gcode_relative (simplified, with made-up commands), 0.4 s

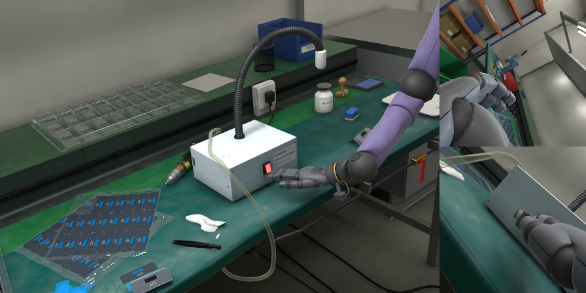R 474 -427 -3, 15 -39 -91, 34 -84 42, 26, tips 51 88 63, 26 130 85, 7 130 85. L 474 115 375, 3 -98 17, -98 0 20, 83, tips 17 11 104, 26 -92 107, 7 -92 107. Camera 1226 332 709, -50 -74 -45, -79 60 -10

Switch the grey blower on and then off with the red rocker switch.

T1 G91 G1 X0.3 Y-9.6 Z-2.7 A0.0 B0.0 C0.0 S26.1
T2 G91 G1 X0.0 Y-0.1 Z0.0
